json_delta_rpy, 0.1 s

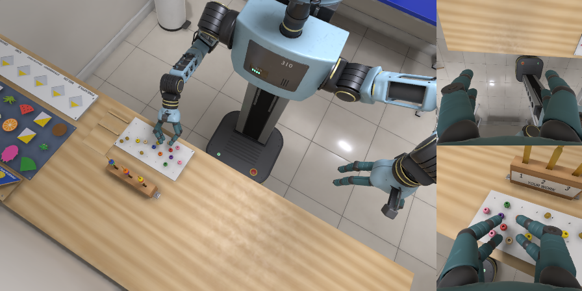R 402 -255 60, 68 24 -69, 33 -94 0, 21, tips 19 -19 131, 19 19 131, -19 19 131, -19 -20 131. L 403 342 456, 0 0 -100, 0 -100 0, 112, tips 19 66 131, 19 -66 131, -19 -66 131, -19 66 131. Base. Camera 716 68 1078, -36 -12 -93, -47 88 6

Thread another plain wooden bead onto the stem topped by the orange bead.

{"right": {"position": {"x": 0.2, "y": 0.8, "z": -1.7}}, "left": {"position": {"x": 0.5, "y": 0.0, "z": -0.2}}}
